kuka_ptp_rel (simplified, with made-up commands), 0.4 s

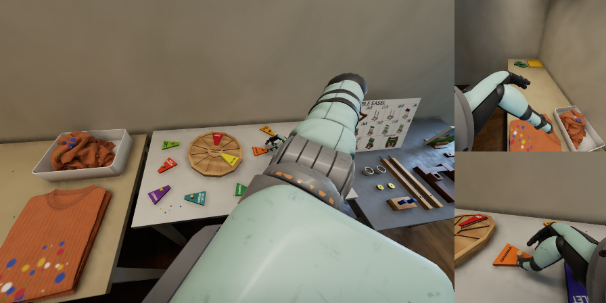R joints -2 96 -90 85 -71 -70 -88, 167 -614 43, 55 46 -70, 64 -77 0, 19, tips 13 17 105, 13 61 105, 5 36 62. L joints 91 88 -44 124 -139 103 -83, 463 238 560, 59 -52 -61, -63 -77 5, 81, tips 13 10 103, 18 -89 104, 3 -89 105. Torso joints 330. Base. Head -54 50. Camera 60 -64 634, 34 -52 -78, -81 -58 4

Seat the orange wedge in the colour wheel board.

R: PTP_REL {A1 1.40, A2 -2.90, A3 0.63, A4 -1.19, A5 0.32, A6 2.45, A7 -2.82}
R: GRIP(8.0)
R: SET_thumb({thumb_x 0.0, thumb_y 9.0, thumb_z 0.0})
R: SET_index({index_x 0.1, index_y -5.8, index_z 0.0})
